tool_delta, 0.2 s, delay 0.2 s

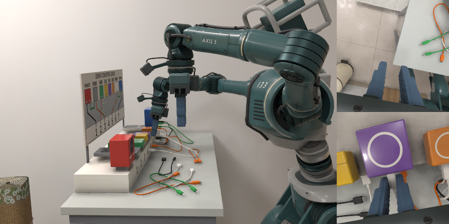R -71 301 1484, -20 98 2, 9 0 100, 12. L 29 150 883, 0 100 0, 9 0 100, 22. Base. Camera 392, 0 14 99, 100 3 0

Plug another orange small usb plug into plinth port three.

R500500500500500501511 L500500500
